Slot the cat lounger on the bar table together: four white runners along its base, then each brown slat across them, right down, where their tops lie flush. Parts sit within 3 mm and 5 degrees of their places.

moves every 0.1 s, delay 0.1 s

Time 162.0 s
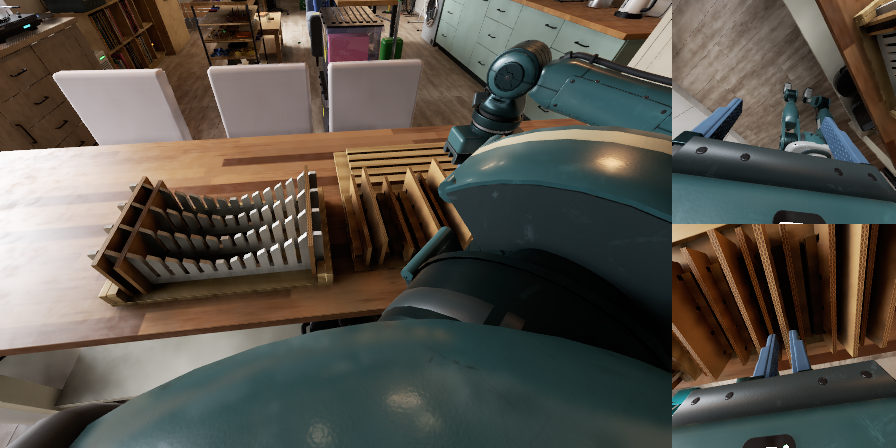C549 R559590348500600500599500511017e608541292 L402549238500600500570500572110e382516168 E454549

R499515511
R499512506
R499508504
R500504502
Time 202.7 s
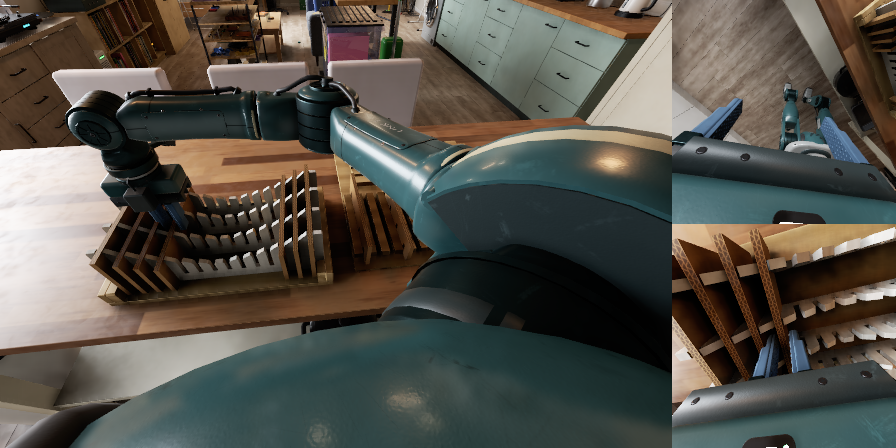C549 R419599334500600500599500512017e493548340 L402548238500600500570500572110e382516168 E454549

R503465501
R515466501
R531477502
R544488504
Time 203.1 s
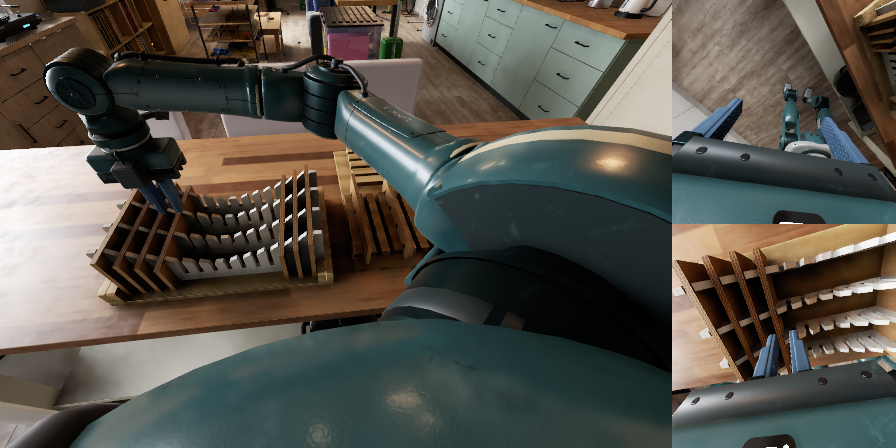C549 R423587335500600500599500512017e496543342 L402548238500600500570500572110e383516168 E454549

R552495505e549498519
R555499505
R556499505
R557499504
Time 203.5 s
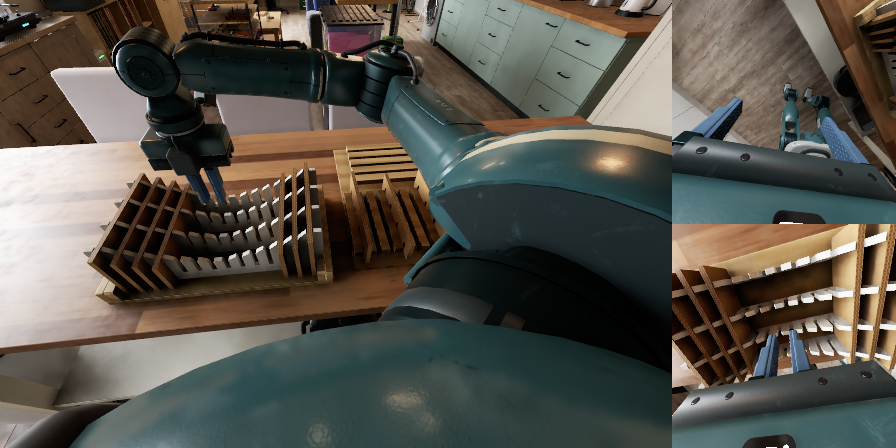C549 R448583337499600501599500512017e521541351 L402547238500600500570500572110e383515168 E454549

R557500504
R556500505
R556500505
R557500505
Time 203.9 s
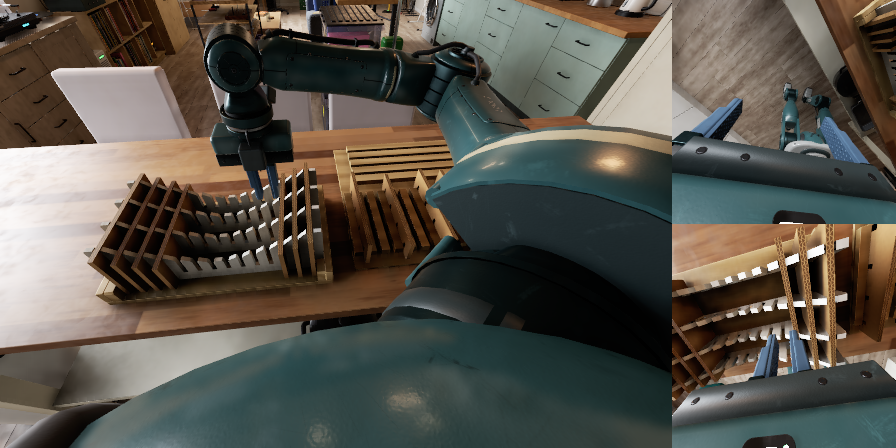C549 R469583339499600501599501512017e539542351 L402547238500600500570500572110e383515168 E454549

R556500504e558492485
R556500505
R555500505
R556502505
